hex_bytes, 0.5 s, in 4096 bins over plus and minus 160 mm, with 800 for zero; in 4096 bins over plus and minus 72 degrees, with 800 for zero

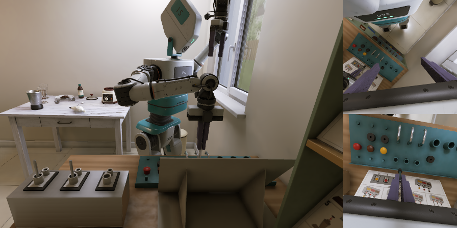R 139 349 627, 1 100 0, 100 -1 8, 6. L 246 -7 1023, 0 100 0, 59 0 81, 128. Base. Camera 539, 2 33 94, 100 -5 0

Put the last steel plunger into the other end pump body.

5E32DC5E680680880EFF4800800800800800800000800800800
